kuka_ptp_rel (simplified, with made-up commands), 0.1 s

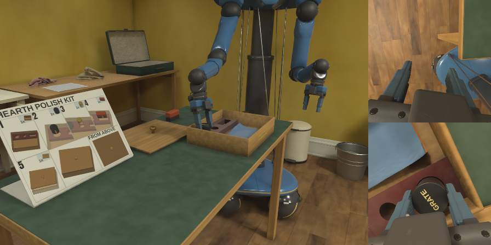R joints 15 42 45 13 -81 -63, 683 -331 832, 17 18 -97, 72 -69 0, 55. L joints 6 -11 123 8 -104 -43, 386 215 849, 15 -13 -98, -64 -76 0, 60. Torso joints 682. Base. Camera 1916 -271 1245, -94 -12 -31, -12 99 -1

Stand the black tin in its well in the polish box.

R: PTP_REL {A1 0.00, A2 0.09, A3 -0.63, A4 0.02, A5 0.52, A6 -0.12}
R: GRIP(44.8)
